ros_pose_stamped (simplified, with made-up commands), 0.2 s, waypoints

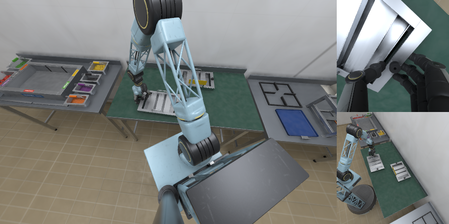R 650 105 45, 0 1 -100, 5 100 1, 34, tips 0 -30 176, 30 46 182, 0 27 179, -30 10 174. Base. Camera 1 175 836, 46 -23 -86, -44 -90 0
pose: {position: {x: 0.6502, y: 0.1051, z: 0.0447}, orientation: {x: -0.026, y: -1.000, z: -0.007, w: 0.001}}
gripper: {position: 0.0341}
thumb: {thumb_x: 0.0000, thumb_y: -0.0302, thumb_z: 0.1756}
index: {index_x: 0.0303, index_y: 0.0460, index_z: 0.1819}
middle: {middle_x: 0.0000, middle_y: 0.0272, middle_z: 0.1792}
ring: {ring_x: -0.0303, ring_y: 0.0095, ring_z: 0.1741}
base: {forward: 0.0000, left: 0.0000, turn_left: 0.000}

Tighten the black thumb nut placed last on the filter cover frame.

pose: {position: {x: 0.6482, y: 0.0979, z: 0.0436}, orientation: {x: -0.001, y: -1.000, z: 0.001, w: 0.004}}
gripper: {position: 0.0192}
thumb: {thumb_x: 0.0000, thumb_y: 0.0014, thumb_z: 0.1622}
index: {index_x: 0.0303, index_y: 0.0037, index_z: 0.1711}
middle: {middle_x: 0.0000, middle_y: 0.0030, middle_z: 0.1715}
ring: {ring_x: -0.0303, ring_y: 0.0051, ring_z: 0.1724}
